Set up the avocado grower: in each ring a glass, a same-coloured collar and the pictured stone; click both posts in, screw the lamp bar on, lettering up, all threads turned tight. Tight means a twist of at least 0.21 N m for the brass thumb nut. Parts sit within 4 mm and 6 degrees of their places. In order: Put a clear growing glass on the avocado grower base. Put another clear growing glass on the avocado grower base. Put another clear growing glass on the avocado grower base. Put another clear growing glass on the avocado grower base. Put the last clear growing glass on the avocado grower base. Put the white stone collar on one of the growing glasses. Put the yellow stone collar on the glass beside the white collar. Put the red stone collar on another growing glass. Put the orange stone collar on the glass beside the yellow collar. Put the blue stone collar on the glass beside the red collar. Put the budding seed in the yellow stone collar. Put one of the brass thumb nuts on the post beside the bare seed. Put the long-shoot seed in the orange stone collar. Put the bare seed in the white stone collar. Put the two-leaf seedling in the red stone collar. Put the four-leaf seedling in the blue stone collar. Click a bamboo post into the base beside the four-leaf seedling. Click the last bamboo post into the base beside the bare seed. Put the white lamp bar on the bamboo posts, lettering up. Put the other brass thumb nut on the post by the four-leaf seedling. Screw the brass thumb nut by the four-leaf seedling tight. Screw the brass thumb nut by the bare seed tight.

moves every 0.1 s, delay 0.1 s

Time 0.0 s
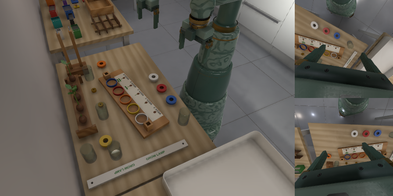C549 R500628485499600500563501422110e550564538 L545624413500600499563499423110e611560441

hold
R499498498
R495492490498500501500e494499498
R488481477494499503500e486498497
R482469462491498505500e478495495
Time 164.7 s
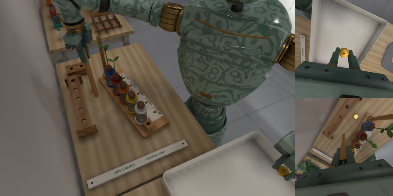C549 R445621399499600500516501599016e450592467 L594643303500600499551500414027e663602320

R535492455499483499500
R536493457499483499500
R539495460499482500500
R543499465500481500500
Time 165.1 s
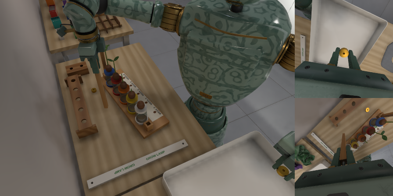C549 R460618381499600499491501600016e450587449 L594643303500600499551500414027e663602320

R547504474500481500500
R550509482500481499500
R551514492499481499500
R552518501499481499500
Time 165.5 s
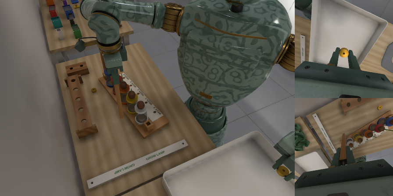C549 R477620373499600499467500595016e452587436 L594643303500600499551500414027e663602320

R550521509500482499500
R545522513500485499500
R530522510500490500500
R516519506500495500500
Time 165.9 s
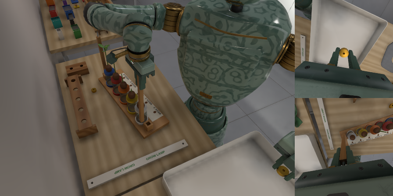C549 R498630376499600498445501584016e453592431 L594643303500600499551500414027e663602320

R506511503
hold
R500500501
hold
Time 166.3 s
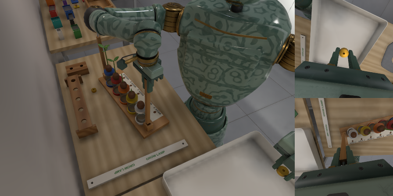C549 R499633377499600499444501583016e453594430 L594643303500600499551500414027e663602320

hold
hold
R500500501
R500502501
R501504501
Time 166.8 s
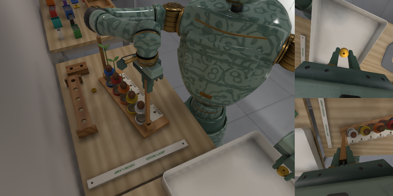C549 R499634377499600499444501583016e452594430 L594643303500600499551500414027e663602320

R501505501
R501505501501499500500
R500504501
R500504501
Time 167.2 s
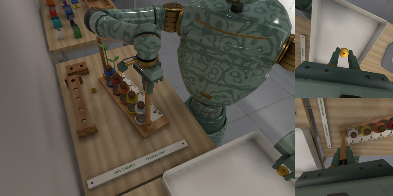C549 R499636377499600500443500582016e452595430 L594643303500600499551500414027e663602320

R500505501
R501505501
R501504500
R500503500
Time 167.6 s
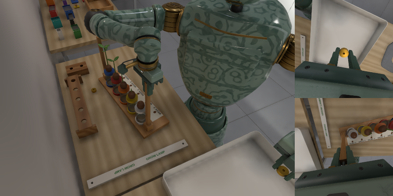C549 R499638377499600499443500582016e452597430 L594643303500600499551500414027e663602320

hold
hold
hold
R500504500
R500509500
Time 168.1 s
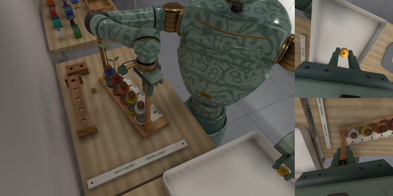C549 R499639377499600500443500582016e452598430 L594643303500600499551500414027e663602320

R500512501
R500512501
R501511501
R501509500
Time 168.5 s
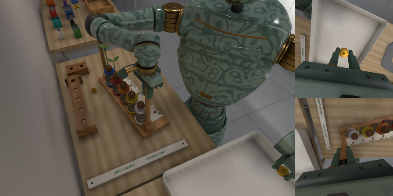C549 R499645377499600499444500583016e452601430 L594643303500600499551500414027e663602320

R501507500
R500506500
R500509501
R499511501e499512501
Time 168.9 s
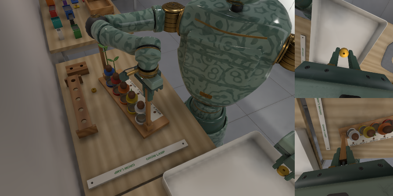C549 R499646377499600499443500582016e452602430 L594643303499600499551500414027e663602320

hold
hold
hold
R500503500
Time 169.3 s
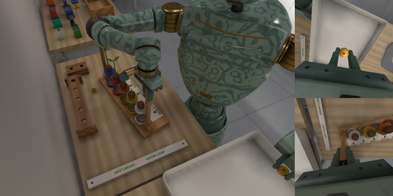C549 R499646377499600499444500583016e452604430 L594643303500600499551500414027e663602320

R500500500501500499514
R500499500
hold
hold
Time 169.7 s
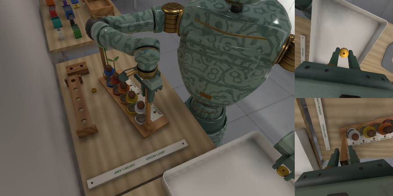C549 R499646377500600500444500583030e452603430 L594643303500600499551500414027e663602320

R500497501
R500490500
R500481500
R500470500
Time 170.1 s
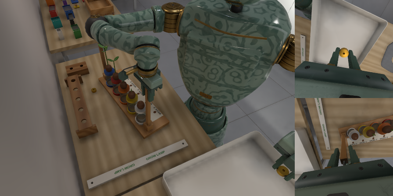C549 R499642377500600500444500583030e452600430 L594643303500600499551500414027e663602320

R500463500
R500460500
R499464499500500500528
R492484493500501500500
